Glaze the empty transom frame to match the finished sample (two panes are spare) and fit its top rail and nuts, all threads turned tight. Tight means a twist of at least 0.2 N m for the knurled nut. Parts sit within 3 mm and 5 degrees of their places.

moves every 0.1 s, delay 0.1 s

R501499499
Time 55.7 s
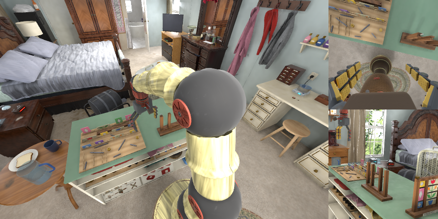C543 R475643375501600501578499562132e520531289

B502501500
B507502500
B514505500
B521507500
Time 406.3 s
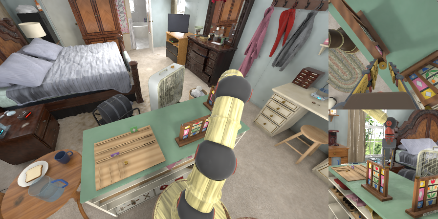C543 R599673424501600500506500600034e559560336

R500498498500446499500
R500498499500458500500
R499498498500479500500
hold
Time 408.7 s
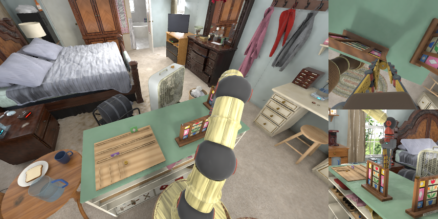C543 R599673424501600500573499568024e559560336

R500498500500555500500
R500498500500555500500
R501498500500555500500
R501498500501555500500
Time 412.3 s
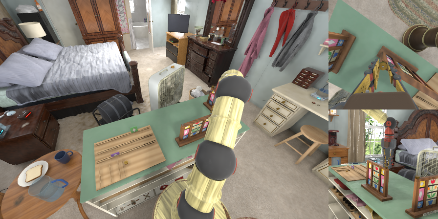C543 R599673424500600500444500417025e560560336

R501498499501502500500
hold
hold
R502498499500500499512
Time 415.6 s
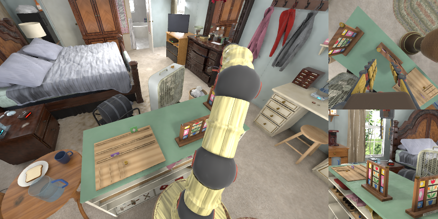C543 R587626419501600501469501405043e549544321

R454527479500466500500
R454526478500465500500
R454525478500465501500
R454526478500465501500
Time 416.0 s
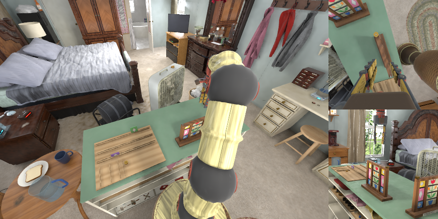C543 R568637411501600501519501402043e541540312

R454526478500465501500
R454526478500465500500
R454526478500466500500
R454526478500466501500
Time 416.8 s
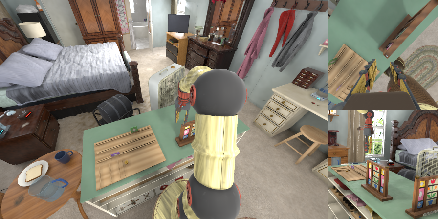C543 R529661395501600501594499467043e530539303

R454526478500465500500
R454526478500466501500
R454525479500466501500
R455526479500465501500
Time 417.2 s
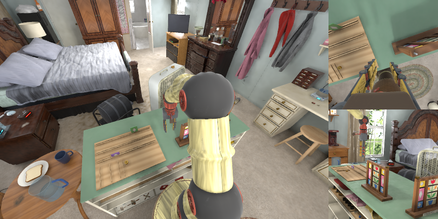C543 R510673386501600501598499518043e524540303

R455526480500465501500
R455526479500465501500
R455526479500465501500
R455526479500465501500
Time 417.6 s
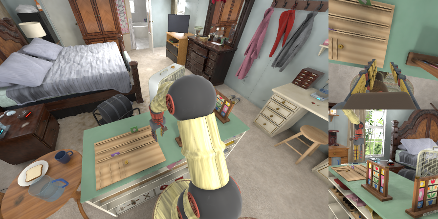C543 R490685378502600501576498564043e517543306

R454526480500465501500
R454526480500465501500
R455527480499466502500
R455527480499466502500
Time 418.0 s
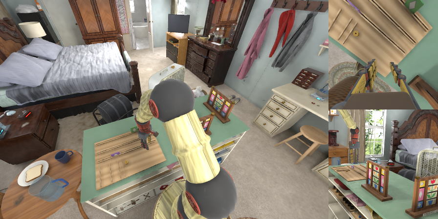C543 R470697369502600501534498594043e506548310

R455526481500465501500
R455526480500465501500
R455525481500466502500
R457524482500468502500
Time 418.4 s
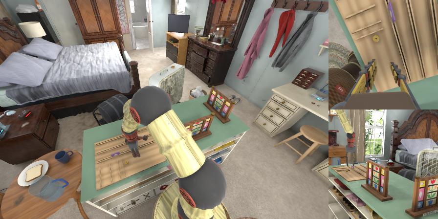C543 R451709361502600501483499599043e493555313

R464520485500472501500
R471516488500478501500
R480510492500485502500
R489506495499490502500
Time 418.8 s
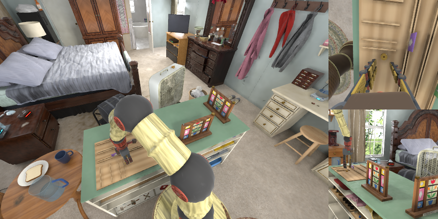C543 R436718354501600502445499583043e481562313

R496502499
R500500500
hold
hold
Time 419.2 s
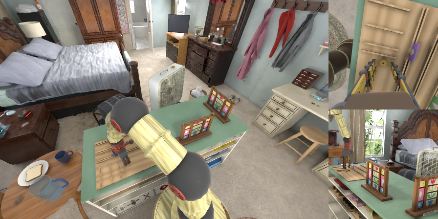C543 R432720353500600501437499578043e479564314

hold
hold
R503498501
hold
hold
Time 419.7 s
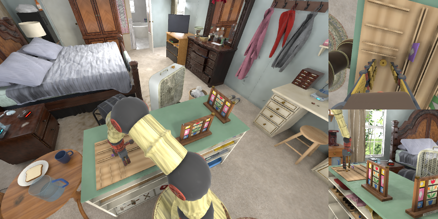C543 R432720353500600501438499578043e479564314

R501499500
hold
hold
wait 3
R502504500
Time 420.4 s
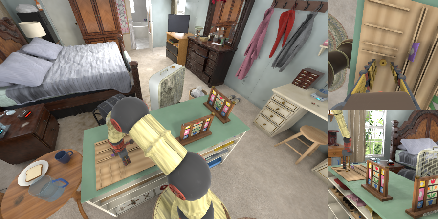C543 R432720353499600501438499578043e479564314

R501510499500499499500
R501513499
R500511500
R502506500
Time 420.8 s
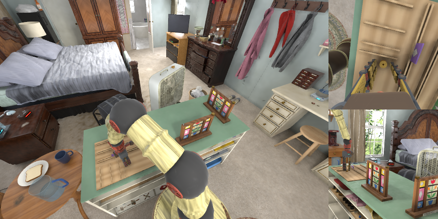C543 R432725353501600500437500578043e477567315

R502501500
hold
R501498500500500500460
R501498500500500500460
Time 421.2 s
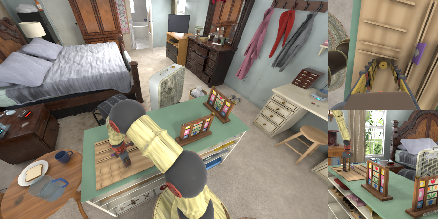C543 R432727353501600501437500578043e476568316

R501498500500500501460
hold
R502498500500500500460
R501498500
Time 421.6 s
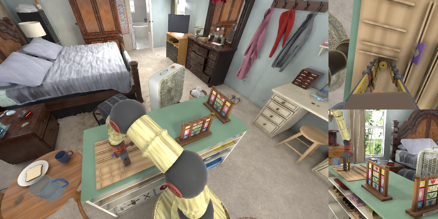C543 R432726353500600501437500578028e476568316

hold
hold
hold
hold
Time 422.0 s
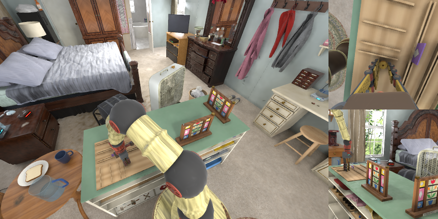C543 R432726353500600501437500578024e476568316

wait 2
R501494499
R502487500
R504478501
R507472502
R514467505500498500500
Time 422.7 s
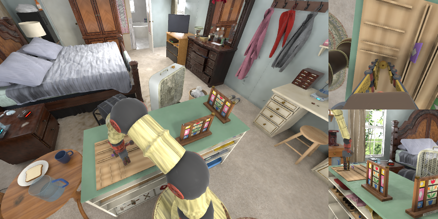C543 R433722353500600501437500578024e479565314

R522464508500497500500
R531465513500496500500
R539469516500495499500
R544473519499494499500
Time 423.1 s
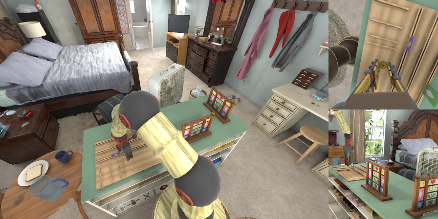C543 R441708357499600501434499575024e489556311

R547475520499493499500
R548475520500493499500
R548475520501493499500
R548475520501494499500
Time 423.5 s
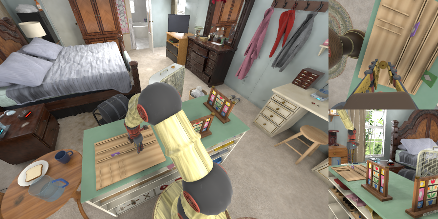C543 R460697364499600500427499568024e502549309

R548476520500494499500
R548476520500493499500
R548475521500493499500
R548475520500493499500
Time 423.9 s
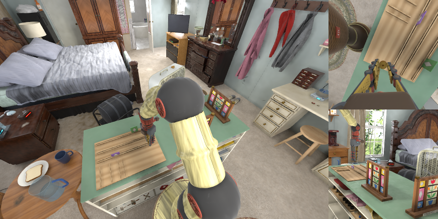C543 R479687373499600501421499561024e513544306

R548475520500493499500
R547475520500493499500
R547475521500494498500
R547475521501494498500
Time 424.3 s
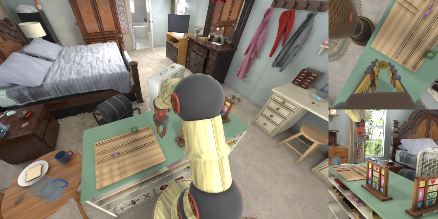C543 R499677382499600500415499553024e521541303

R547475520501493499500
R547475520500493499500
R547476520500493499500
R543483518500494499500
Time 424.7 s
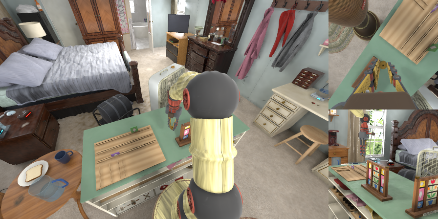C543 R519667390499600500411499545024e527539303

R537490515500495499500
R528497512500496499500
R519501508501497499500
R511505503
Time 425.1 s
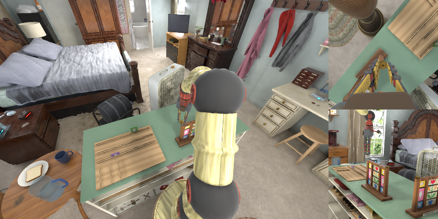C543 R534662397499600500407500538024e531540307

R504506500
R501504499500500499500
R500500499
hold
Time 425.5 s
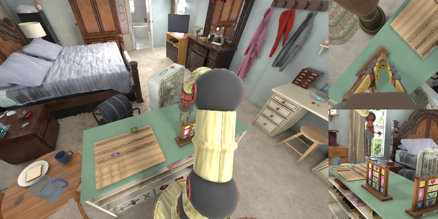C543 R537665398500600500407500537024e532540308

hold
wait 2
R499498497
hold
hold
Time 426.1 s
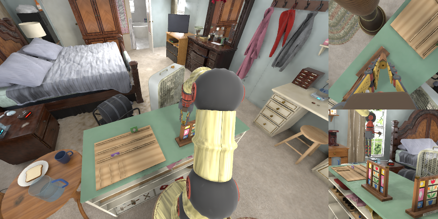C543 R537665398501600500407501537024e532540308

hold
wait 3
R499499499
R499501500501499500500
R500502500
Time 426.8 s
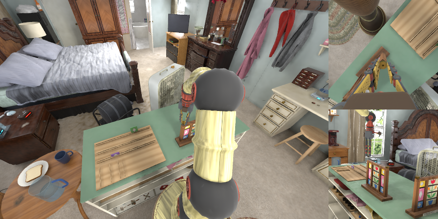C543 R537665398501600500407501537024e532540308

R500502499
R500501498
R500501498
R500501499
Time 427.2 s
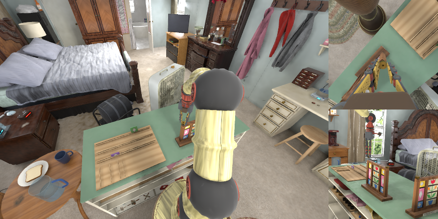C543 R537667398501600501407500536024e532541309

R500502499
R500502499
R500502498
hold
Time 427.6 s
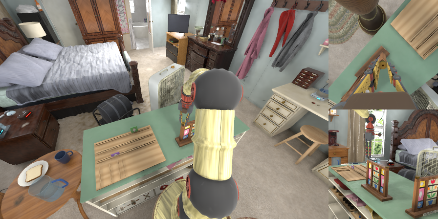C543 R537668399501600501407500536024e532541310

hold
hold
R500501499
R500503499
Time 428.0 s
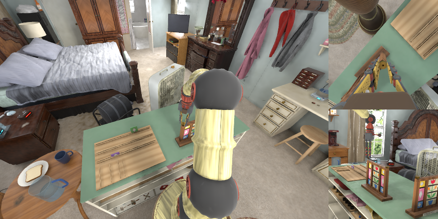C543 R537669398501600501407500536024e532541310

R500503498
R500501498500504500500
R500501499500523500500
R500501499500543500500
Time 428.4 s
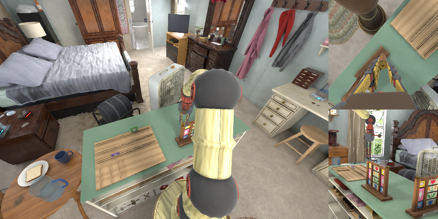C543 R537670399501600501407500538024e532542311

R500501499500553500500
R500501499500555500500
R500501499500555500500
R500501499500555501500
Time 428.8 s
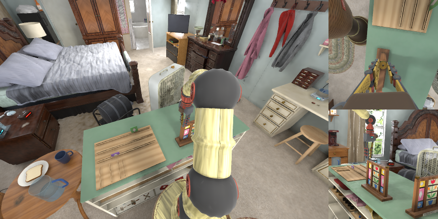C543 R537670399501600501453500588024e532542311

R500500499500556501500
R500500498500556500500
R500500498500555500500
R500500498500555500500
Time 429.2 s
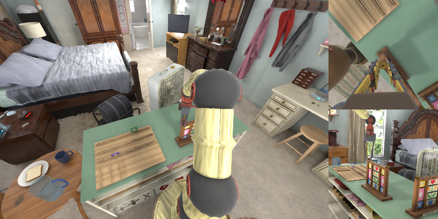C543 R537670399501600501532499595024e532542311

R500500498500556501500
R500500498500556501500
R500500498500556501500
R500500498499555500500
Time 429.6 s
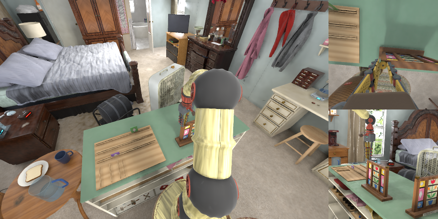C543 R538670399501600501590499543024e532542311

R500500498499555500500
R500500498500556501500
R500500498501556500500
R500500498500556500500
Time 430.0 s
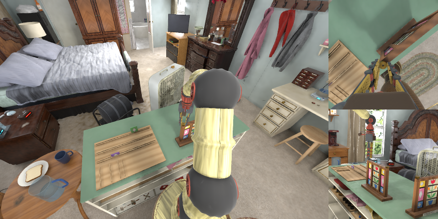C543 R538670398500600500593500464024e532542311

R500500498500555500500
R500500498500555500500
R500500498500556500500
R500500499500556500500
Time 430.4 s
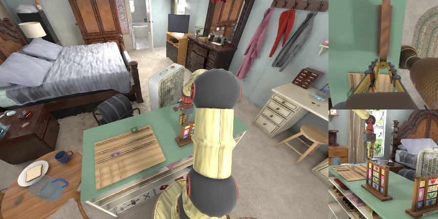C543 R538670398501600500539500408024e532542311

R500500499500556500500
R500500499500555500500
R500500499500555500500
R500500499500556500500
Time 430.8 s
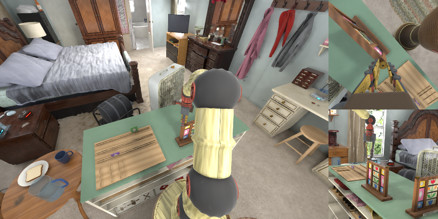C543 R537670399500600500460501408024e532542311

R500500499500556500500
R500500499500552500500
R500500499500533500500
R500500499500513500500
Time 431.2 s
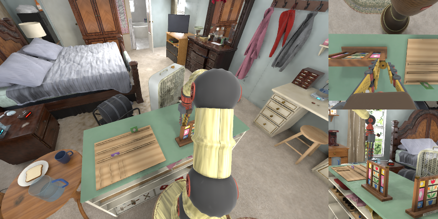C543 R537670399500600501407501464024e532542311

hold
hold
R500500498500500500510
hold
hold
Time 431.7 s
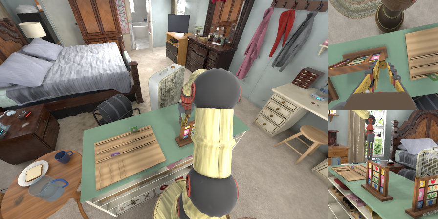C543 R537670399500600500403501475024e532542311

hold
R500498499
hold
R500498498500496500500
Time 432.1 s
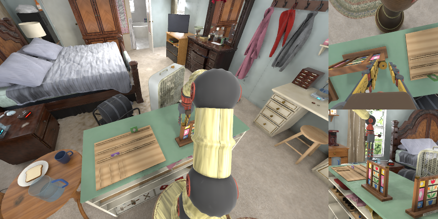C543 R537671398500600500403500475034e532542311

R500498498500477500500
R500498498501457500500
R500498499501447500500
R500499498500446500500
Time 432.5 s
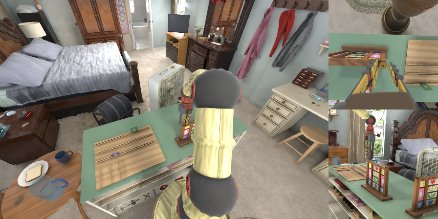C543 R537671398500600501416501446034e532542311

R500499499500445500500
R500499499500445500500
R500498498500445500500
R500498498500445500500
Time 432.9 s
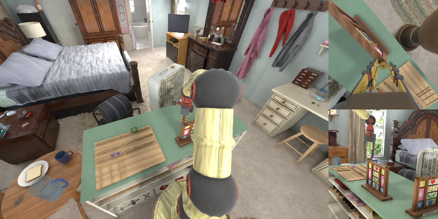C543 R537671398500600500481500402034e532542311

R500498498501445500500
R500499498501445500500
R500499498500445500500
R500499499500445500500
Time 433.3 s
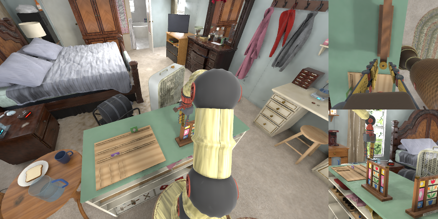C543 R537671398500600501558500419034e532542311

R500498499500446500500
R500498499500446500500
R500498498501445500500
R500499498501445500500
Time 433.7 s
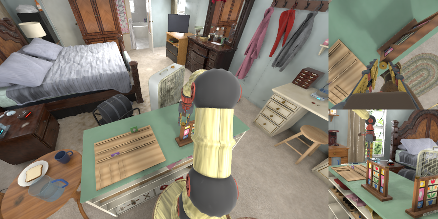C543 R537671398500600500599500485034e532542311

R500499498500445500500
R500499499500445500500
R500499499501445500500
R500498498501445500500
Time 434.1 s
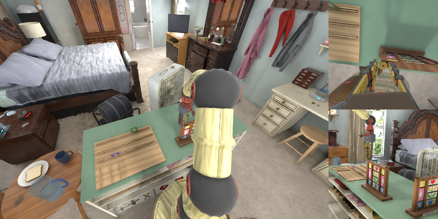C543 R537671398500600500579500562034e532542312

R500498498501445499500
R500498498500445499500
R500499499500445500500
R500499499500445500500
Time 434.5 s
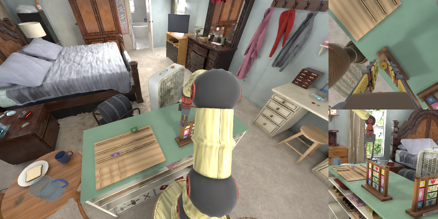C543 R538671398501600500509500600034e532542311

R500499498501446500500
R499498498501446500500
R499498498500445500500
R500498499500448500500
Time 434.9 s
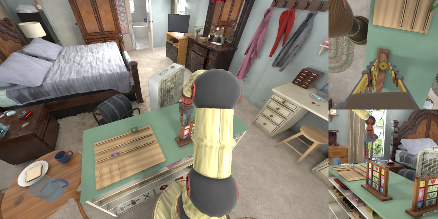C543 R537671398500600501435500576034e532542311

R500499499500467500500
hold
hold
hold
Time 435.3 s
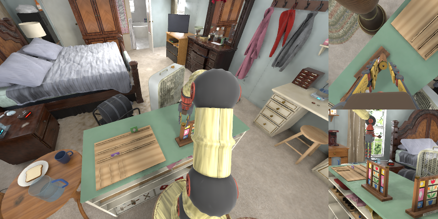C543 R537671398501600500406500535034e532542311

R500498498500500500466
hold
hold
hold
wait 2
